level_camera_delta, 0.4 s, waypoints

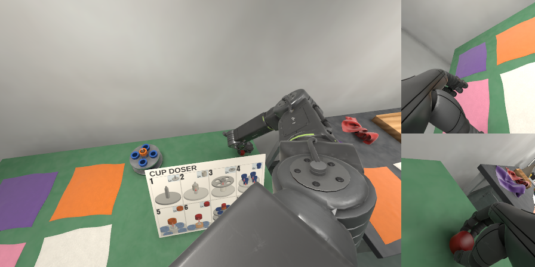R 232 708 502, 0 100 0, 88 0 47, 24, tips 12 21 104, 21 57 106, 4 57 105, -8 34 49, -18 33 44. L -535 467 -113, 0 100 0, 64 0 -77, 81, tips 13 10 103, 18 -89 104, 3 -90 105, -11 -90 102, -24 -88 86. Base. Head -40 48. Camera 1577, 0 74 67, 100 0 0

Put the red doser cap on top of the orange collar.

R499494501500500500485t505534485i496481493m500485493r499502498l500500499 L500500500 B500500500
